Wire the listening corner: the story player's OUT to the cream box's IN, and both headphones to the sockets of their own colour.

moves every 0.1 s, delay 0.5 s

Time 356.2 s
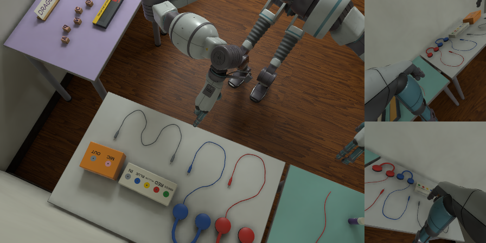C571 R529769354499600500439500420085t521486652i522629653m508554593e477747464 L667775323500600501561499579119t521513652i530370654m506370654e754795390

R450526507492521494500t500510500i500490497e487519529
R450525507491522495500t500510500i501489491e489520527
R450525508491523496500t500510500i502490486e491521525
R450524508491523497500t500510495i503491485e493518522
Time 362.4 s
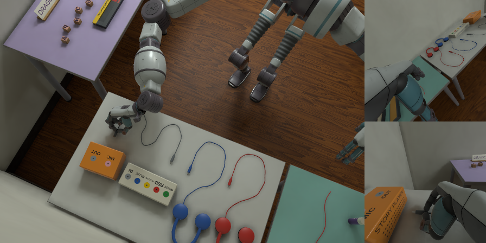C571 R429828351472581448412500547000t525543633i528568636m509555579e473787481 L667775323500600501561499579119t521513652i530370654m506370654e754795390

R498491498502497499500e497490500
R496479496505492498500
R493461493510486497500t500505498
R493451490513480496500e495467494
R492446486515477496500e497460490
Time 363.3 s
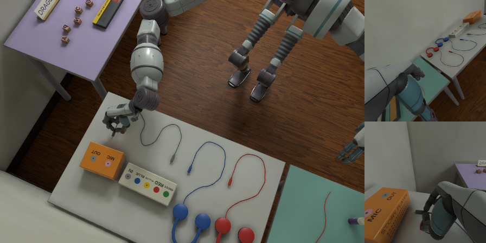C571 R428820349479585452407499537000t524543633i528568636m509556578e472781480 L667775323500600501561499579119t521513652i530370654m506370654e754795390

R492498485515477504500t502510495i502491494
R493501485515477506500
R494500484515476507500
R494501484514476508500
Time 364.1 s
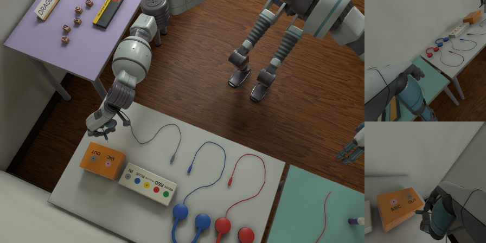C571 R422799339498600491405496469000t525543633i528568636m509556578e477760464 L667775323500600501561499579119t521513652i530370654m506370654e754795390

R495501487509477513500
R495502488508477514500
R496502488507477515500
R496502489506478516500
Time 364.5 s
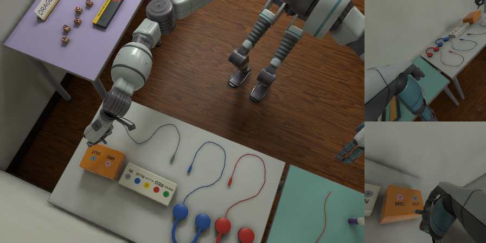C571 R419799333485599509422494438000t525543633i529568636m509556578e483756454 L667775323500600501561499579119t521513652i530370654m506370654e754795390

R496501488504478516500
R495502490502478516500e490504514
R495502491501478515500
R494501492500479514500
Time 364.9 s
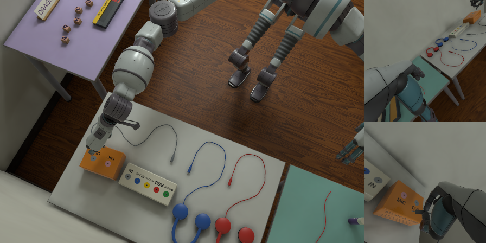C571 R416799328463592514448492415000t525543633i529568636m509556578e485756451 L667775323500600501561499579119t521513652i530370654m506370654e754795390

R494501492499481513500
R495498492498484511500
R495496493498486510500
R494495494497487509500t501509496i500492496
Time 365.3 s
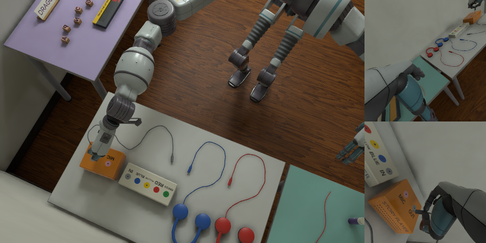C571 R413799322439579504480490402000t525543633i529568636m509556578e483758455 L667775323500600501561499579119t521513652i530370654m506370654e754795390

R495497494497488508500t501508496i500493496
R496503495498491506500t501505498i500496498
R497508497498494504500
R499510498499497502500
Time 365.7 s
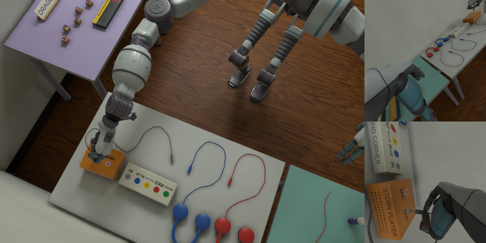C571 R410799318427566485510489401000t525543633i529568636m509556578e479761460 L667775323500600501561499579119t521513652i530370654m506370654e754795390

R500508500
hold
R500501500
hold
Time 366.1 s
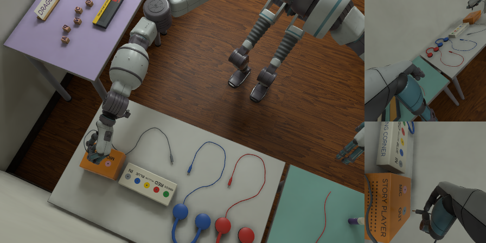C571 R408797315423557471527488405000t525543633i527568636m509556578e478762462 L667774323500600501561499579119t521513652i530370654m506370654e754795390

hold
R499502499504500499500
R499503499507499499500
R500503498507499499500t501506497
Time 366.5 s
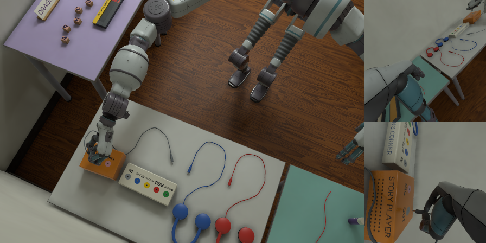C571 R408800314423555468530488405000t525543633i527568636m509556578e478765463 L667775323500600501561499579119t521513652i530370654m506370654e754795390

R500504499505500499500t501505497
R500505499503500500500
R500504500
R500504500t501505498
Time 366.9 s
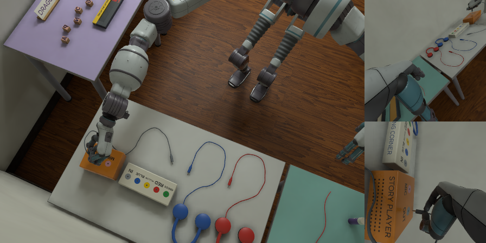C571 R408801314423556469530489405000t525543633i527568636m509556578e479764461 L667774323500600501561499579119t521513652i530370654m506370654e754795390

R499503500
R500504500
R500504500
hold
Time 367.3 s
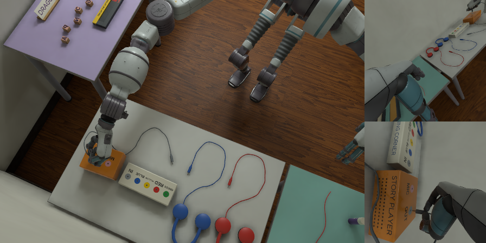C571 R408803314424559473531496405000t525543633i527568636m509556578e481762457 L667775323500600501561499579119t521513652i530370654m506370654e754795390

hold
Rt501507497i501495497
Ri501494497
Rt501509496i501493496
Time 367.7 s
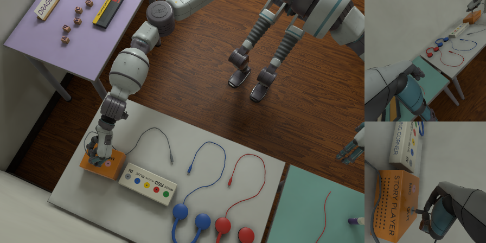C571 R408804314424559473531497405000t525543633i527568636m509556578e481763457 L667775323500600501561499579119t521513652i530370654m506370654e754795390

Rt502510495i502491495
R499504500
R498506500
R498508500
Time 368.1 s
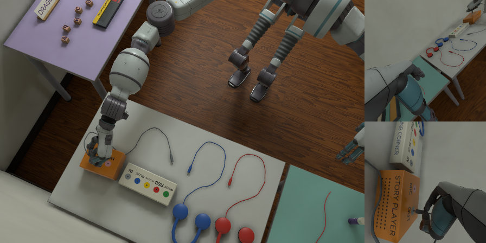C571 R408805314424559473531496405000t525543633i527568636m509556578e481764457 L667774323500600501561499579119t521513652i530370654m506370654e754795390

R498509500
R499509501e499500501
R499511501
R498512501
R497513501
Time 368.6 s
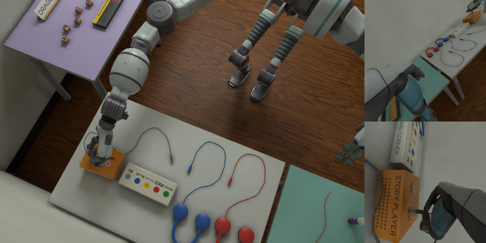C571 R408805314424559473531496405000t525543633i528568636m509556578e482764457 L667774323500600501561499579119t521513652i530370654m506370654e754795390

R497513501
hold
hold
hold
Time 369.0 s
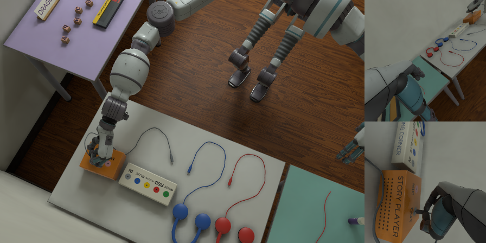C571 R408806314424559473531496405000t525543633i528568636m509556578e482764457 L667774324500600501561500579119t521513652i530370654m506370654e754795390

hold
hold
hold
R499505500
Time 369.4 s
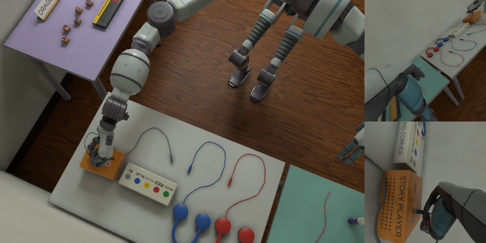C571 R408808314424559473531496405000t524543633i528568636m509556578e482765457 L667774324500600501561500579119t521513652i530370654m506370654e754795390

R499503500
R499501500
R499500500
R500499500
R500498500
Rt502509496i501492496
Rt502506497i500495497
